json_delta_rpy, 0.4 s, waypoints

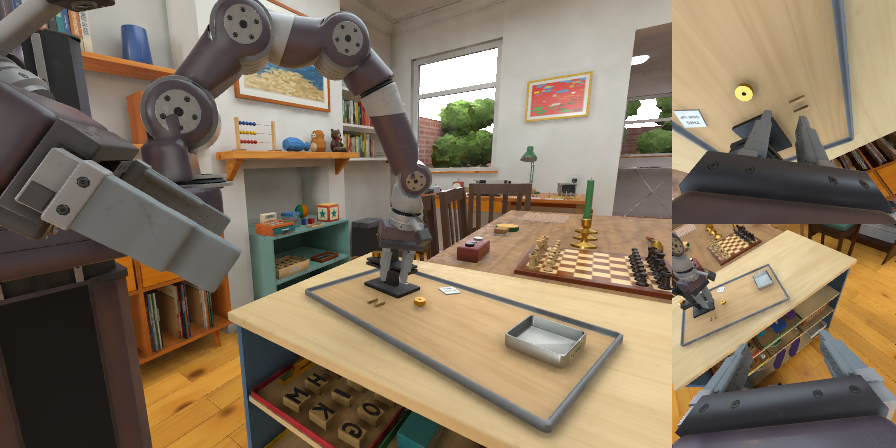R 372 53 277, 36 70 -62, 88 -47 -3, 94. L 231 545 80, -23 5 -97, -73 -67 14, 35. Base. Camera 586 -56 326, -65 74 -18, 76 65 -3

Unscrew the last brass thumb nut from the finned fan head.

{"right": {"position": {"x": 0.0, "y": -0.2, "z": 0.1}, "rotation": {"roll": 0.1, "pitch": 0.0, "yaw": 0.0}}, "left": {"position": {"x": -45.3, "y": -25.7, "z": 24.4}, "rotation": {"roll": -6.0, "pitch": -8.0, "yaw": -31.8}}, "base": {"forward": 0.0, "left": -0.2, "turn_left": 0.0}}
